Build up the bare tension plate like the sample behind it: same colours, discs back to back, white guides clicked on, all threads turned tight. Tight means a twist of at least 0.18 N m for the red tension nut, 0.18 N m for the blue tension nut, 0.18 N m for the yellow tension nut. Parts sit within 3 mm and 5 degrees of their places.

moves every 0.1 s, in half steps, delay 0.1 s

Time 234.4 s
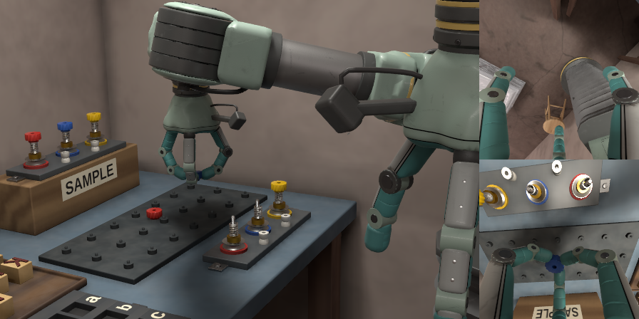C516 R488592541499600501411499455019t500480631i510505629m482511632e490523472 L540551363500600500442500581142t500582647i571459647m429459647e597508326

R620504478499492498500i484498491m520483481
R597512482499494498500
R562520489
R536524494t500511493i489500495m518486485
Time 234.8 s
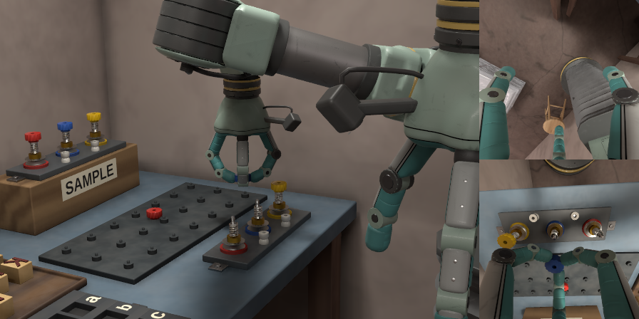C516 R505593538499600500413499451019t500480631i509506630m481510632e492520472 L540551363500600500442500581142t500582647i571459647m429459647e597508326

R515520499t500510494i492501497m517487487
R506512499
Rm518487485
hold
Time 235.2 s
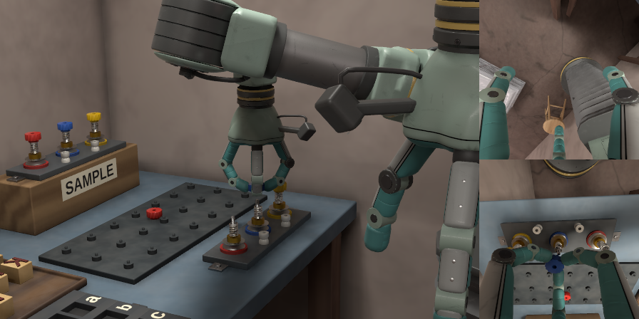C516 R508596538500600500413500450020t500480631i509507631m480510632e491522473 L540551363500600500442500581142t500582647i571459647m429459647e597508326

hold
R503498501
hold
hold
R503498494
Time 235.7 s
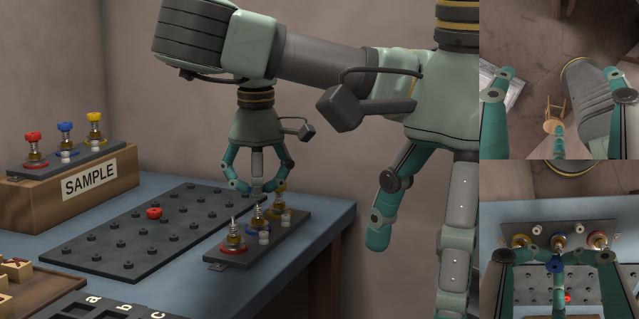C516 R509597538500600500413500451020t500480631i509507631m481511632e491522473 L540551363500600500442500581142t500582647i571459647m429459647e597508326

R503498489
R505498488
R504498491m519487484
R504502495
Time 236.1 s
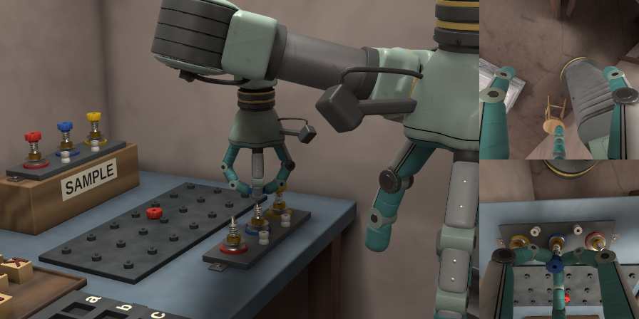C516 R509597536500600500413500451020t500480631i509507631m481511632e491522472 L540551363500600500442500581142t500582647i571459647m429459647e597508326

R504508498
R502510499
R502512499500492500500
R504508500500456500500
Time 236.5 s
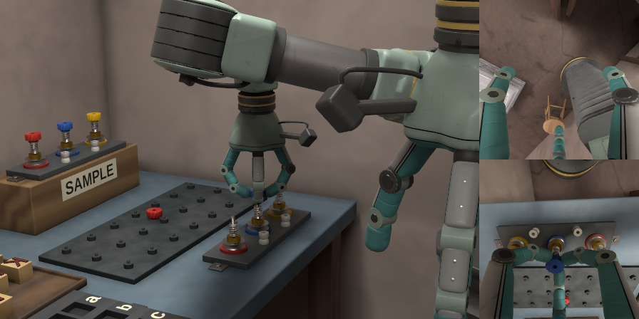C516 R509598536500600500413500450020t500480631i510507631m481511632e491523471 L540551363500600500442500581142t500582647i571459647m429459647e597508326

R505504502501414502500
R505498502501382502500
R508498502500366500500i490500494m519486483e517434523
R506498503500360500500t500512493i488498493m521485481
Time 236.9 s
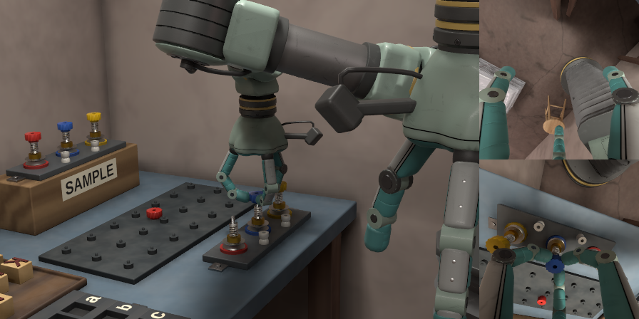C516 R509600536500600500452500413020t500480631i510507631m481511632e492516474 L540551363500600500442500581142t500582647i571459647m429459647e597508325

R505498504500358500500t500513492i486497491m523485480
R502498504500358500500t500514491i485497490m522485480
R502498504500358500500m522485481
R499496503500358500500e534434534
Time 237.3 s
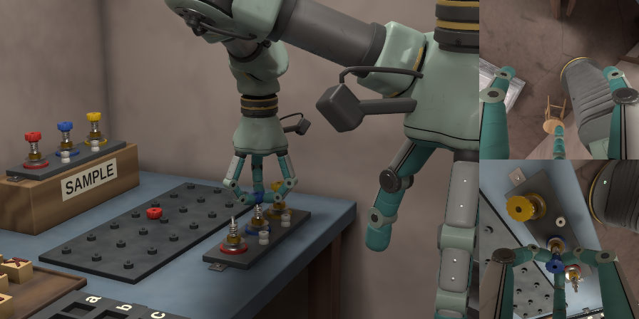C516 R510600537500600500517500402019t500480631i510506631m482511631e495508478 L540551363500600500442500581142t500582647i571459647m429459647e597508325

R499498503499358503500
R498498501499358503500
R497498499498358501500
R496496497500358500500
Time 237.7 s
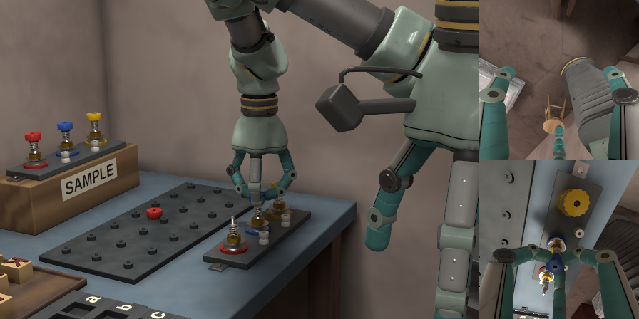C516 R510600539500600499587500450019t500480631i510506631m482511631e502495487 L540551363500600500442500581142t500582647i571459647m429459647e597508325

R496496497500358500500
R495498496500358500500
R496498493498364501500
R496498493498400501500
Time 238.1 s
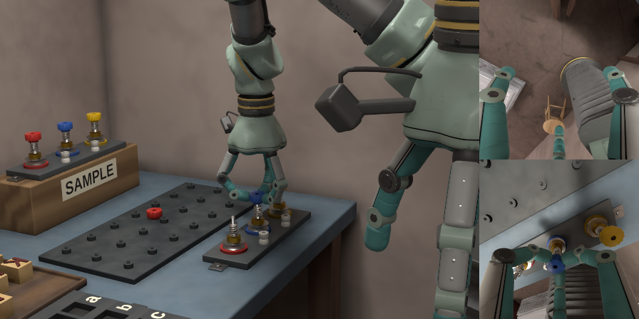C516 R509600539501600500597499525020t500480631i510507631m483512631e510486495 L540551363500600500442500581142t500582647i571459647m429459647e597508325

R501500493498450501500
R503500494500520500500
R507498492500578500500
R509498491500616500500
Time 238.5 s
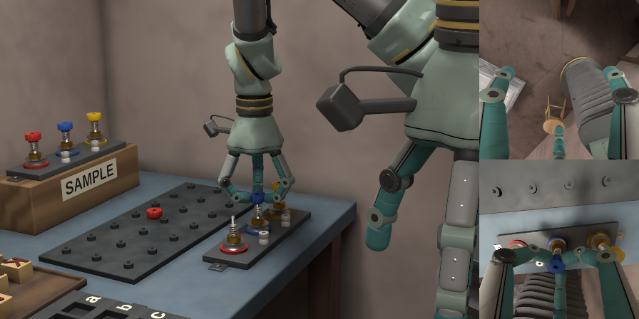C516 R508600539500600500592500538019t500481631i511507631m483513631e512485497 L540551363500600500442500581142t500582647i571459647m429459647e597508325

R509498491500634500500
R509498491500642500500t500513492i484498491m521482480
R508498489500644500500
R508498489500646500500
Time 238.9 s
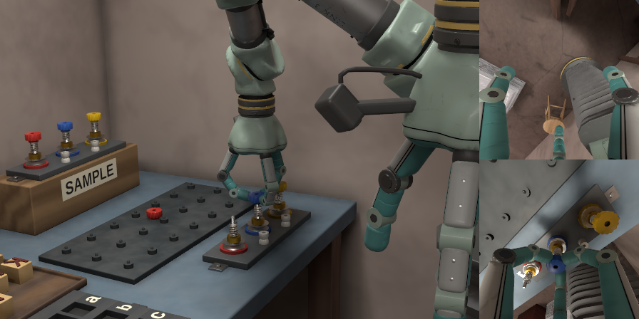C516 R509600539500600500595499469019t500481631i511507631m483512631e505492489 L540551363500600500442500581142t500582647i571459647m429459647e597508325

R505498488498646501500
R503498489501646502500e463566452
R501498488501646502500
R499498489501646502500
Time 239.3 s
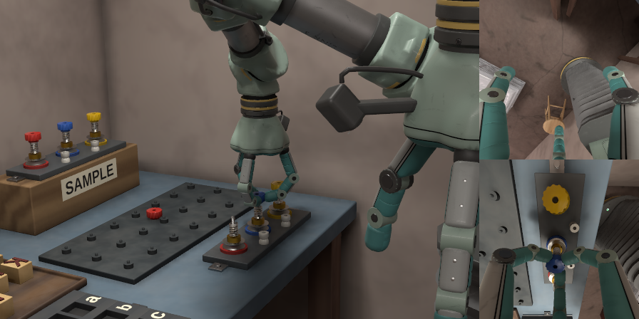C516 R510600538500600500537500407020t500480631i510507631m483512631e497504480 L540551363500600500442500581142t500582647i571459647m429459647e597508325

R499498489500646500500
R498498492498644501500
R498498492500644500500
R497498495500644500500
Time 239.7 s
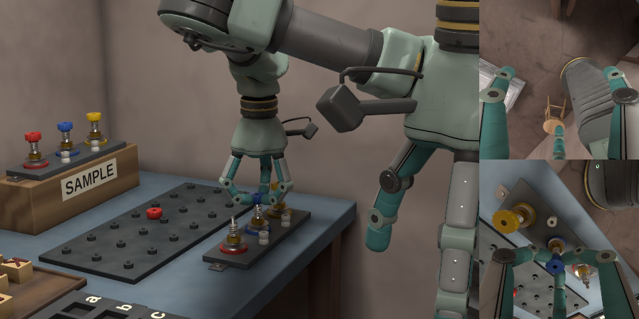C516 R510600537500600500470500405019t500480631i510506631m482511631e493512476 L540551363500600500442500581142t500582647i571459647m429459647e597508325

R497498495500644500500e482574471
R496498497500644500500
R496498497501644502500
R497496499500644500500
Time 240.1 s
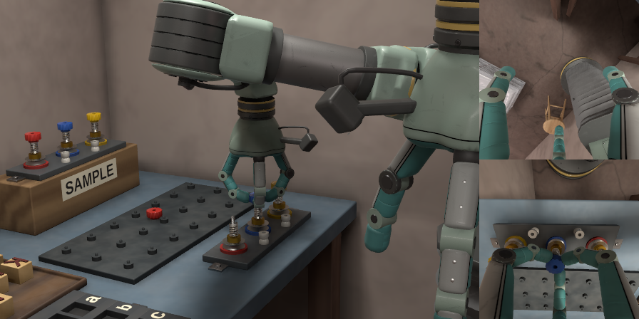C516 R509600536500600500411500455019t500480631i510507631m482512631e490524471 L540551363500600500442500581142t500582647i571459647m429459647e597508325

R498496501500642500500
R498496501500642500500i485499492m521483481e493570495
R501498502500642500500
R502498504501642502500
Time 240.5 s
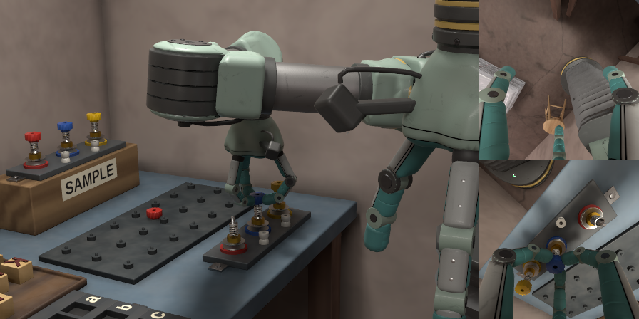C516 R507600536500600501405500531020t500481631i510507631m482512631e488536470 L540551363500600500442500581142t500582647i571459647m429459647e597508325

R504498503501642502500
R505498504500642500500
R506496503500644500500e500566509
R508496502500644500500
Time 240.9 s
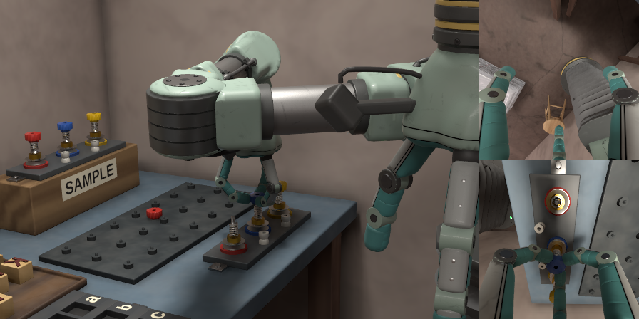C516 R507600537500600501454500589020t500482631i510508632m482513631e487547471 L540551363500600500442500581142t500582647i571459647m429459647e597508325

R508496502500644500500i484497490m521482480
R510496501500642500500
R511496499500636500500
R511496499500600500500
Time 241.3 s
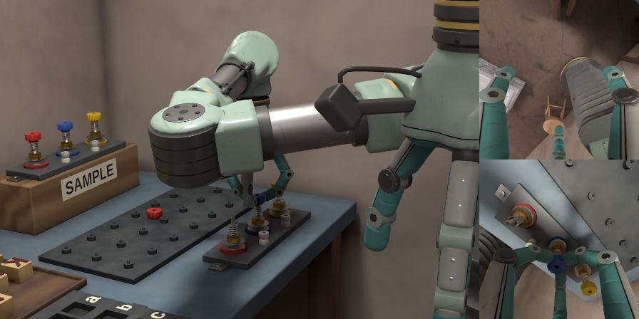C516 R507600538501600500530500595020t500482631i510508632m482513631e487557474 L540551363500600500442500581142t500582647i571459647m429459647e597508325

R510496497500558500500
hold
Rt500511493i483497489
hold
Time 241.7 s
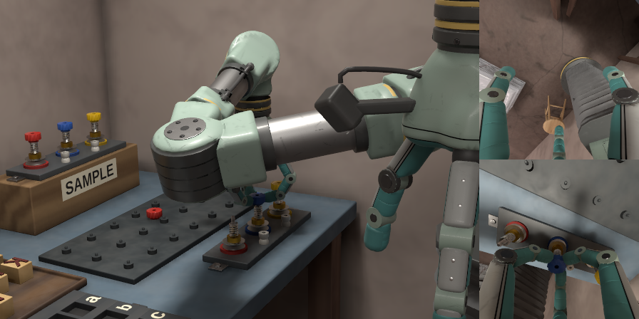C516 R507600539500600500560500580020t500482631i511508632m483513631e488562476 L540551363500600500442500581142t500582647i571459647m429459647e597508325

hold
R506496494500496500500t500508495i488496492m517487486
R508496493500484500500t500503498i495499497m506494496
R508496493500446500500t500499500i500501500m500500501
R508496493500404500500t500498500i501501500m498500500e495458478
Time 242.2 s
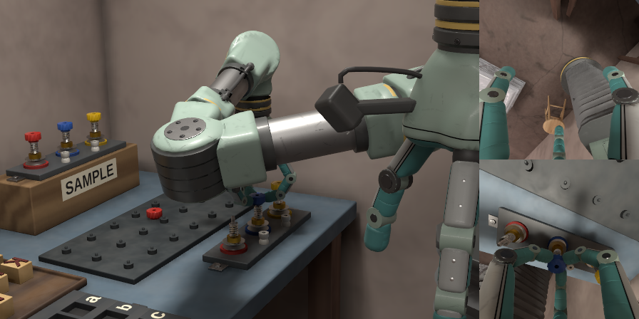C516 R508600539500600500557500582021t500481631i512508632m483514631e488561475 L540551363500600500442500581142t500582647i571459647m429459647e597508325

R508496493500372500500t500497500i501502500m497501500
R507498496500356500500t500496499i501501499m496501499
R505498497500350500500m498501500
R504498498500348500500t500499500i501498499m501500500
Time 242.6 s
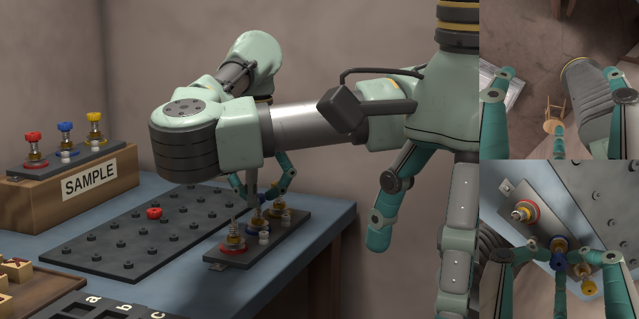C516 R508600538500600500506500600029t500477631i514513633m480515632e487554473 L540551363500600500442500581142t500582647i571459647m429459647e597508325

R504496498500348500500i501497499m502499500
R504496498500348500500e503428489
R504496500500350500500
R504496500501350502500i499498499
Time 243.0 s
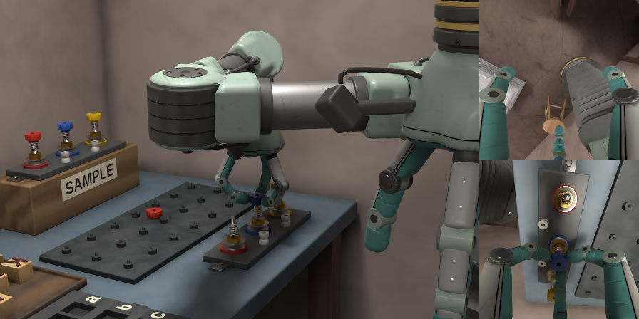C516 R508600538500600500430500572029t500476631i516512633m481514631e487543472 L540551363500600500442500581142t500582647i571459647m429459647e597508325

R504496500501350502500e510424497
R504496500501350502500
R502496499500350500500i498498499
R502496499500352500500
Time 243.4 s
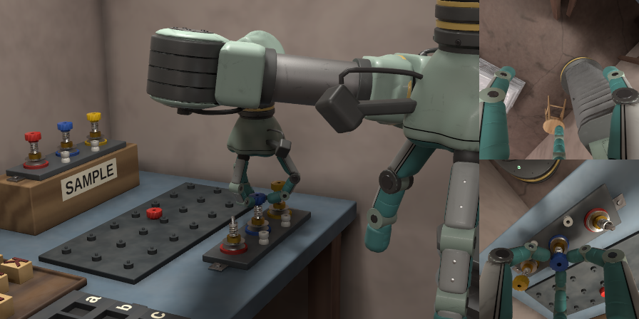C516 R509600538499600500400499497029t500476631i516512632m481514631e488531472 L540551363500600500442500581142t500582647i571459647m429459647e597508325

R503496501500352500500
R503498501501352502500e519426510
R503498501501350502500
R503496501501350502500
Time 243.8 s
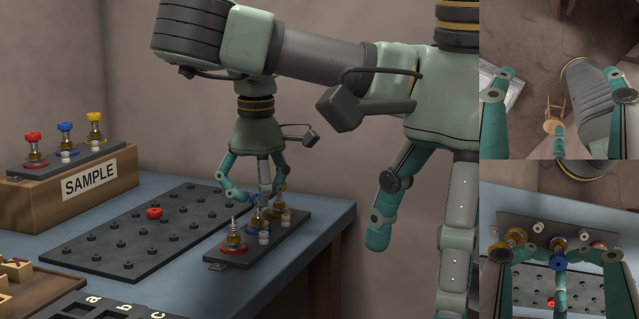C516 R509600538499600500441499419028t500476631i515511632m481514631e492516475 L540551363500600500442500581142t500582647i571459647m429459647e597508325

R503496501500350500500
R503496501500350500500
R502498499500350500500e531432529
R503498501501350502500
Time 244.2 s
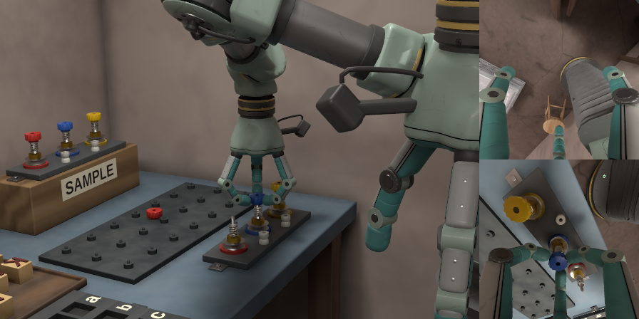C516 R509600538500600499510499400028t500476631i515511632m481514631e495508479 L540551363500600500442500581142t500582647i571459647m429459647e597508325

R500496500501352502500
R501496502501352502500i498498499
R500496500500352500500
R500496500500358500500e545440546
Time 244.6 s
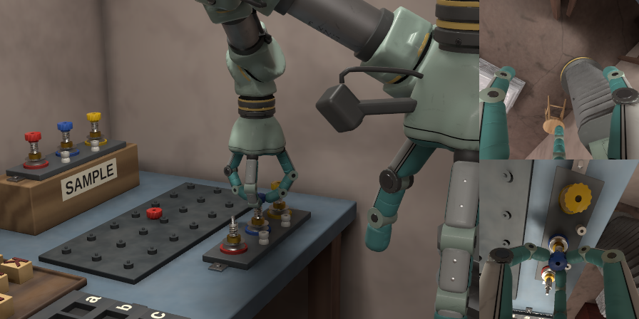C516 R509600538500600499585500447028t500476631i515511632m481514631e502494487 L540551363500600500442500581142t500582647i571459647m429459647e597508325

R502498499500396500500
R500498500500440500500i499497499
hold
hold
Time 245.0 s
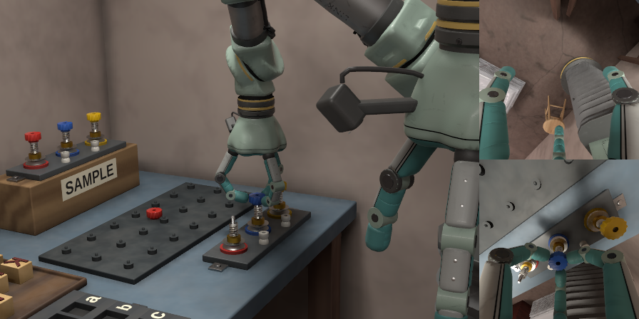C516 R509600538500600499600500497028t500476631i514512632m481514631e507489492 L540551363500600500442500581142t500582647i571459647m429459647e597508325

Ri500496499
hold
hold
hold
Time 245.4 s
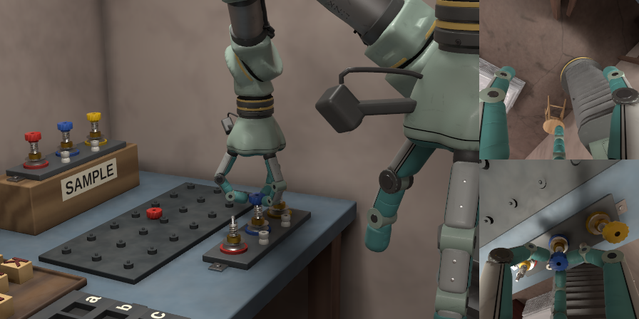C516 R509600538501600499600499502029t500476631i515512632m481514631e507489492 L540551363500600500442500581142t500582647i571459647m429459647e597508325

Ri499496499
Rt500504501i501496500m501496501
R503496496500506500500t500505501i501498500m502496501
R503496496500516500500
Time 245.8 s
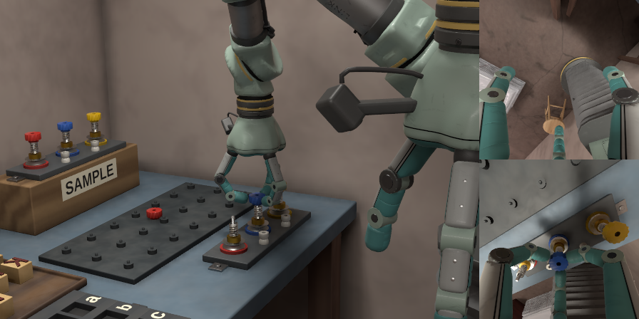C516 R509600538501600499600499502026t500478632i516511632m481512632e507489492 L540551363500600500442500581142t500582647i571459647m429459647e597508325

R504498498500552500500t500499500m504497500
R504498498500590500500i500498500m504497500
R504498500500620500500t500503498i496497497m503498498
R502498499500634500500t500510495i488494492m509494493
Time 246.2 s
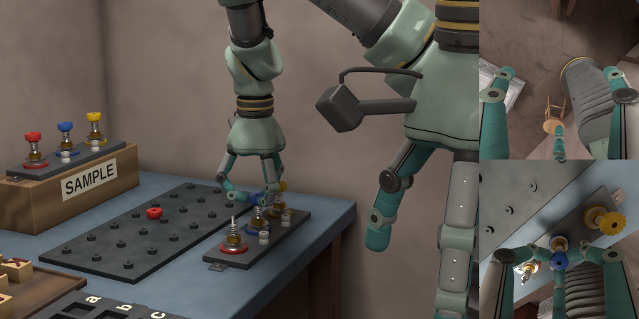C516 R509600538500600499596499472025t500478633i518510633m484510633e503493487 L540551363500600500442500581142t500582647i571459647m429459647e597508325

R503498501500640500500t500513493i483492489m513491489
R503498501500642500500
R502496499501642502500e466566457
R502496499501642502500i486492491
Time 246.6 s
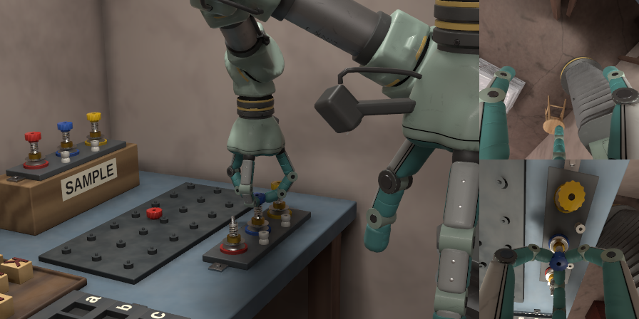C516 R509600538500600499549499413021t500481632i516509631m484509631e497504480 L540551363500600500442500581142t500582647i571459647m429459647e597508325

R504496498500642500500m513492491
R504496500500642500500
R504496500500642500500t500512493i485492490m514491490
R504496500500640500500t500513492i483491488m516490488e479568473
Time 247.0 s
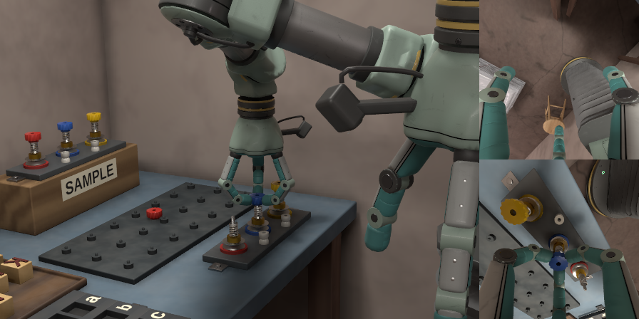C516 R508600538499600500483500401021t500481632i516509632m484509631e493512477 L540551363500600500442500581142t500582647i571459647m429459647e597508325

R504496500500640500500t500515491i482490486m518489486
R504496500500642500500t500515490i481489485m519488485
R504496498500642500500
R504496498500642500500e488568482
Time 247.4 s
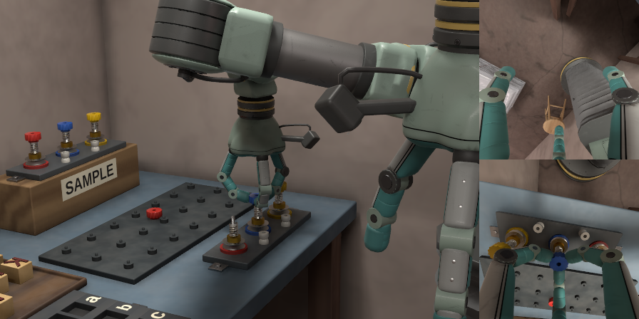C516 R508600538500600501414500449021t500482632i515510631m484509631e489526473 L540551363500600500442500581142t500582647i571459647m429459647e597508325

R504496498500642500500
R504496498500642500500
R504496500500642500500
R504496500500642500500
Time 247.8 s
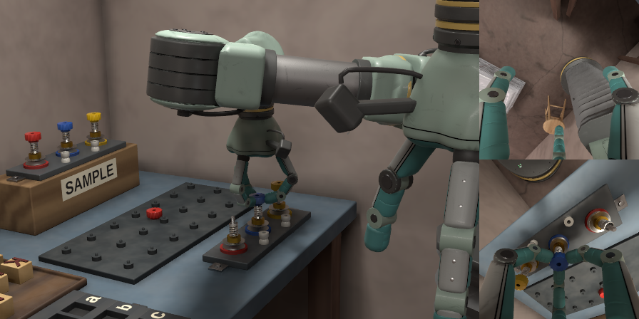C516 R508600538500600501401500515021t500482632i515510631m484509631e488534472 L540551363500600500442500581142t500582647i571459647m429459647e597508325

R504496500500642500500
R504496498500642500500e499566503
R504496498501642502500
R504496498501642502500
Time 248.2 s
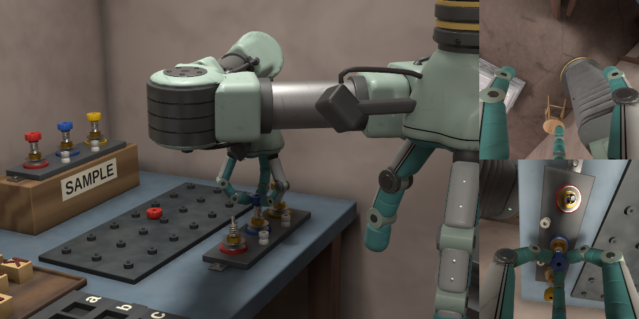C516 R508600538501600500448500586021t500482632i515510631m484509631e487548472 L540551363500600500442500581142t500582647i571459647m429459647e597508325

R504496498500642500500
R504496498500642500500
R504496498500642500500
R504496498500636500500
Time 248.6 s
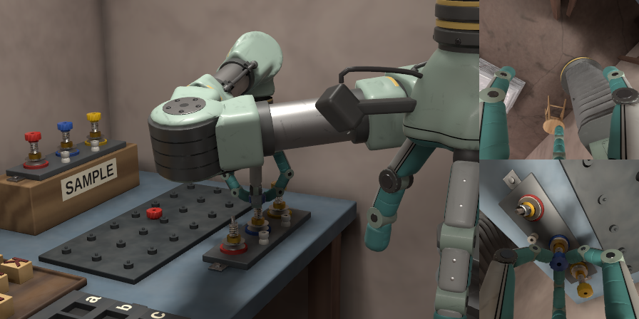C516 R508601538501600500514500599021t500482631i515510631m484509631e487556473 L540551363500600500442500581142t500582647i571459647m429459647e597508325

R504496498500598500500
R504496498500556500500
hold
R504496498500508500500
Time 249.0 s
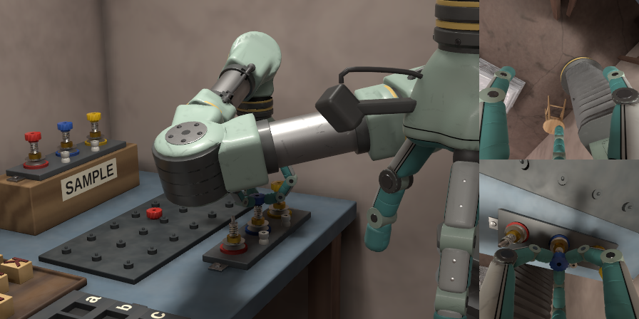C516 R508601538501600500567500574021t500482631i515510631m484509631e488564476 L540551363500600500442500581142t500582647i571459647m429459647e597508325

hold
hold
R504496498500496500500t500511494i485491490m515491489
R504496498500484500500t500504498i494496497m506496497e498488492
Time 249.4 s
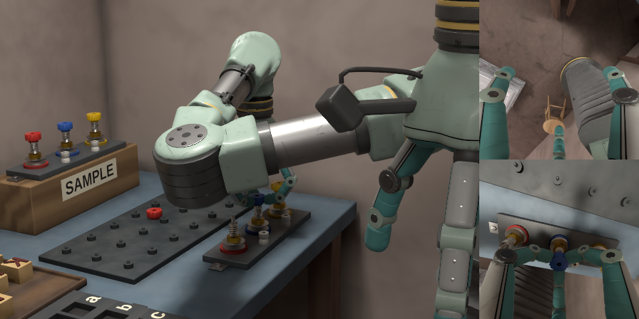C516 R508601538501600500570500571021t500482631i515510631m484509631e488564476 L540551363500600500442500581142t500582647i571459647m429459647e597508325

R504496498500446500500t500499500i500500501m500500501
R504496498500406500500t500498500i501501500m499501500
R504498498500374500500t500497499i502501499m498501499
R504498498498360501500t500497499i502501499m497502499
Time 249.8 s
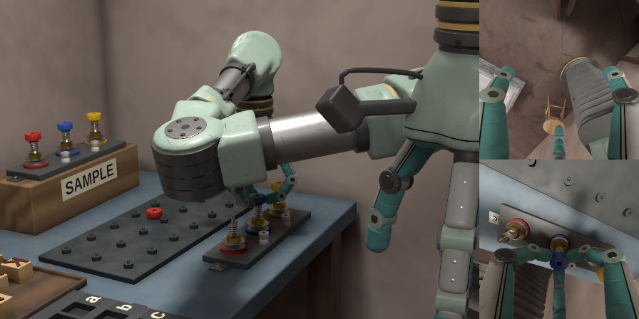C516 R509600538501600500545500589025t500479632i517512633m482510632e488559474 L540551363500600500442500581142t500582647i571459647m429459647e597508325

R502498499498354501500i502500499
R502496499500354500500
R503496501500352500500e499428482
R503496501501352502500i501500500
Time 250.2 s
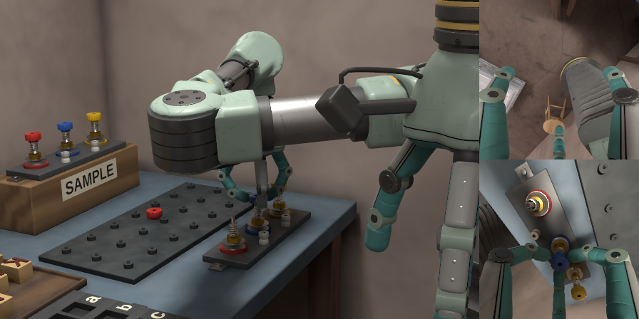C516 R509600538501600500468500595030t500477631i519513632m480512632e487548472 L540551363500600500442500581142t500582647i571459647m429459647e597508325

R503496501501352502500t500499501i502500501
R502496499500354500500m499500501
R502496499500354500500
R502496499500354500500
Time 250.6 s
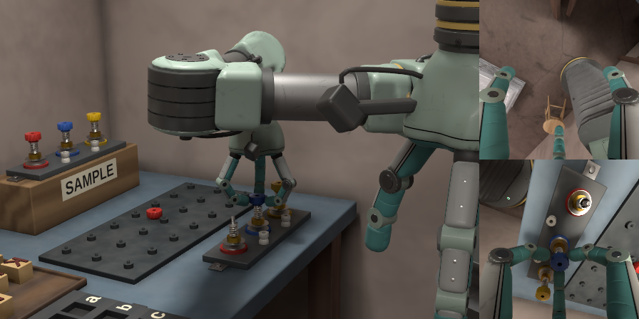C516 R509600538500600501414500551032t500476632i520512632m480512632e487539472 L540551363500600500442500581142t500582647i571459647m429459647e597508325

R502496499500352500500e512428501
R503498501500352500500
R503498501500352500500
R503498501500352500500
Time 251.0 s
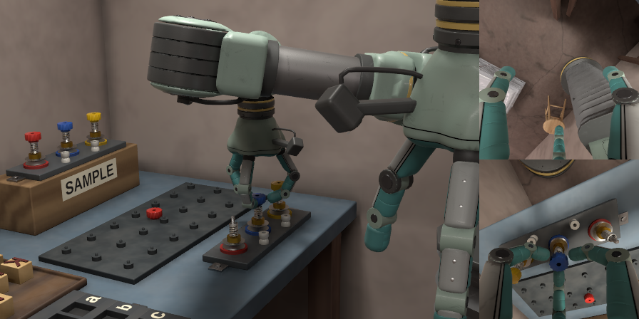C516 R509600538500600500404500473032t500476632i521512632m479512633e489528473 L540551363500600500442500581142t500582647i571459647m429459647e597508325

R502496499501354502500
R502496499501354502500e522428515
R504496498500354500500
R503496501500352500500
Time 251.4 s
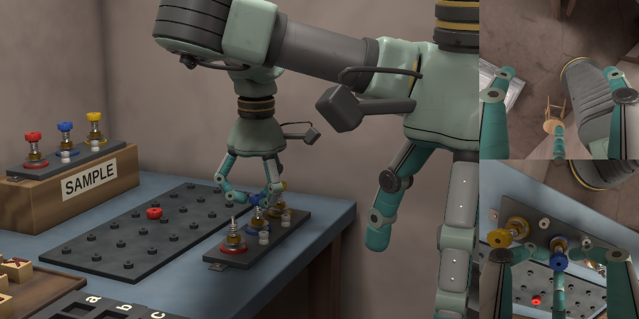C516 R509600538499600500453500412032t500476632i521512632m479512633e492516475 L540551363500600500442500581142t500582647i571459647m429459647e597508325

R503496501500352500500
R503498501500352500500
R502498499500354500500e536432533
R502498499500354500500
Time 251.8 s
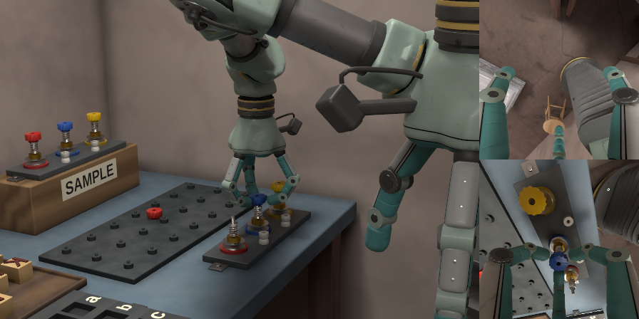C516 R509600538500600499532499405032t500476632i521512632m479512633e496505480 L540551363500600500442500581142t500582647i571459647m429459647e597508325

R502496499501352502500
R502496499501352502500
R504496498500352500500
R502496499500354500500
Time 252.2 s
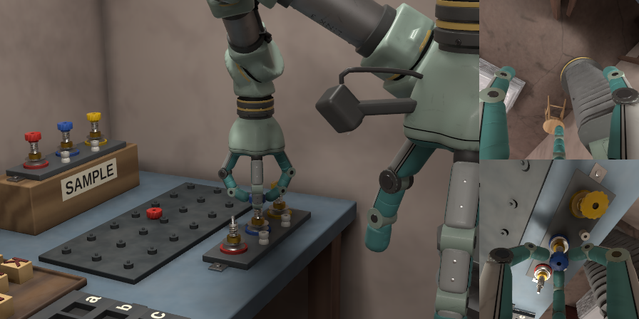C516 R509600538500600499591500458032t500476632i521512632m479512633e503494487 L540551363500600500442500581142t500582647i571459647m429459647e597508325

R503496501500354500500
R503496501498360501500
R503496501500398500500
R502498499501442502500
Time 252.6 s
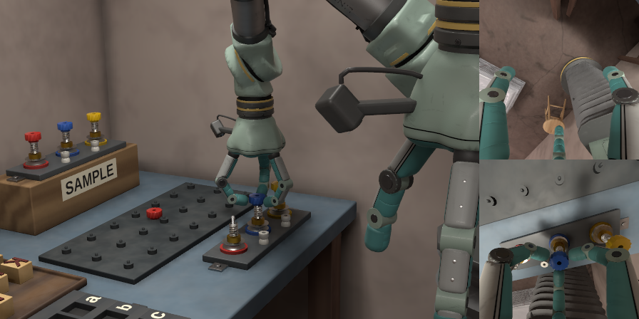C516 R509600538501600499590499544032t500476632i521512632m479512633e513484498 L540551363500600500442500581142t500582647i571459647m429459647e597508325

R502498499501476502500
hold
hold
hold
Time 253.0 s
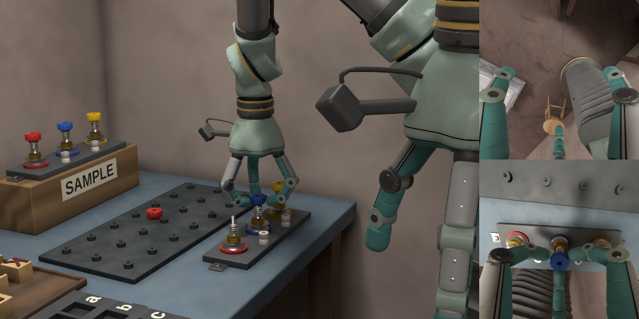C516 R509600538500600500581500559032t500476632i521512632m479512633e514483500 L540551363500600500442500581142t500582647i571459647m429459647e597508325

R503496501500504500500t500504500i497498500m504498500
R503496501500516500500t500505500i496497500
R503496501500552500500i496497500m504498500
R502498499500592500500t500501500i498499500m504498500
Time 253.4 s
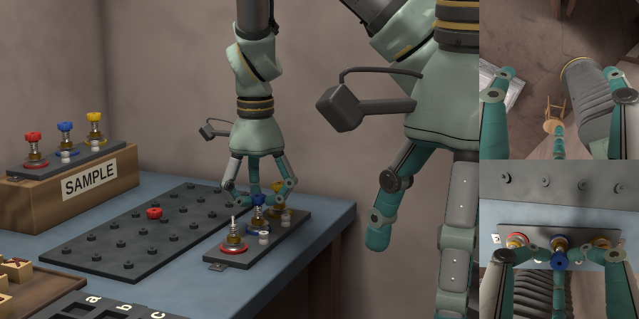C516 R509600538500600500586500551025t500479632i518510633m482510633e513483499 L540551363500600500442500581142t500582647i571459647m429459647e597508325

R502498499500620500500t500498500i501500500m502499500
R502498499500636500500t500505497i491496495m507495495
R502498499500640500500t500510494i484492490m513492490
R503498501500642500500t500513492i482490486m516490487
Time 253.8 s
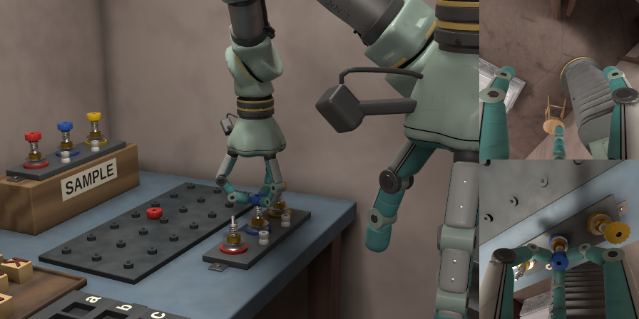C516 R509601538501600499599499484022t500480632i517509632m485509632e505491490 L540551363500600500442500581142t500582647i571459647m429459647e597508325

R502496499500642500500t500511493i484491488m514491489
R503496501501644502500t500509495i486492490m513492491
R503496501500644500500
R503496501500644500500
